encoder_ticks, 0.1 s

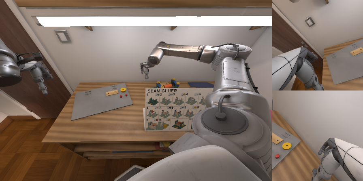R joints 58 82 -61 95 -112 55 -133, 646 -420 196, -1 4 -100, 98 -21 -2, 33, tips 14 17 124, 16 85 126, 7 47 80, -11 44 71. L joints 74 57 -53 123 60 -95 77, 634 150 361, 0 0 -100, -100 0 0, 104, tips 9 10 133, 25 -112 135, 6 -113 135, -11 -113 131. Torso joints 752. Base. Head -30 44. Camera 126 -43 654, 62 -36 -70, -50 -86 0
2709,2986,1356,3126,779,2674,538,33,14,17,124,16,85,126,7,47,80,-11,44,71,2893,2691,1443,3453,2733,969,2921,104,9,10,133,25,-112,135,6,-113,135,-11,-113,131,752,0,0,2048,1705,2552

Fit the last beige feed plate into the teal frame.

2753,2898,1294,3069,768,2669,589,33,14,17,124,16,85,126,7,47,80,-11,44,71,2893,2692,1443,3453,2733,969,2921,104,9,10,133,25,-112,135,6,-113,135,-11,-113,131,752,0,0,2048,1705,2552
